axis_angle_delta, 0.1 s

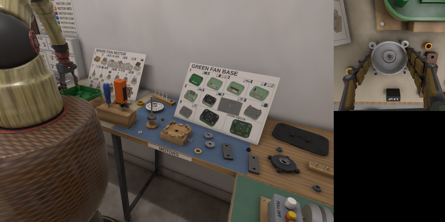R 586 477 27, 0 0 -100, -100 6 0, 78. Base. Camera -242 -489 484, 83 28 -48, 33 -94 3

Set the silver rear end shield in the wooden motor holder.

position: 0.0 0.0 1.3; rotation: -0.55 0.83 -0.11 0.1; gripper: 6.9
